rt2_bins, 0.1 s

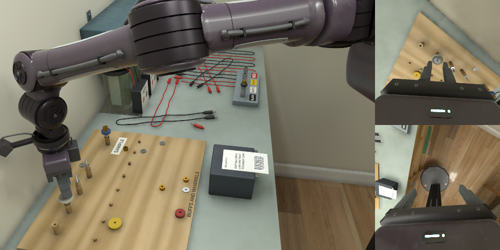R 300 -67 323, 0 0 -100, 0 -100 0, 110. L 206 725 90, 1 0 -100, 100 6 1, 27. Base. Camera -377 631 635, 78 -25 -58, -30 -95 1

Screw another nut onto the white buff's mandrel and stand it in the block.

0 128 128 128 128 128 128 0 128 112 129 128 128 118 201 128 128 128
